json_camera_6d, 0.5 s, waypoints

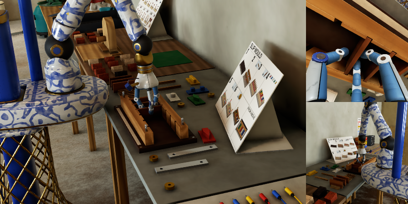R -15 25 1890, 9 93 35, -24 -32 92, 24, tips 0 -29 146, 13 7 146, -14 7 147. Base. Camera 1638, -7 -93 -37
{"arm": {"position": [-0.015, 0.025, 1.890], "rotation": [-0.965, 0.168, -0.199, -0.244, -0.317, 0.917], "gripper": 0.024, "thumb": [0.000, -0.029, 0.146], "index": [0.013, 0.007, 0.146], "middle": [-0.014, 0.007, 0.147]}, "base": [0.000, 0.000, 0.000]}

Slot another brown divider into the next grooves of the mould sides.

{"arm": {"position": [-0.016, 0.007, 1.884], "rotation": [-0.966, 0.165, -0.200, -0.244, -0.316, 0.917], "gripper": 0.026, "thumb": [0.000, -0.033, 0.147], "index": [0.017, 0.006, 0.146], "middle": [-0.012, 0.003, 0.146]}, "base": [0.000, 0.000, -0.001]}
